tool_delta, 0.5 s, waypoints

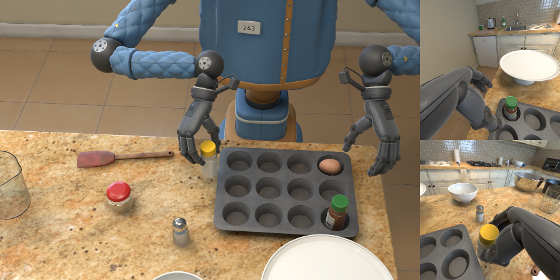R -40 996 834, 31 87 -38, -77 0 -63, 35, tips 16 20 124, 26 71 125, 6 70 125, -14 64 121. L 314 928 757, -39 88 -27, -55 2 84, 69, tips 17 -4 124, 27 -90 125, 6 -89 125, -16 -90 121. Camera 2033, -2 75 66, 100 3 0

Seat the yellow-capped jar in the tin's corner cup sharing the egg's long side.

R504409509505498493485t504520496i499487497m500493498r500500500 L500500500500500500499t500499500i500500500m500500500r500500500
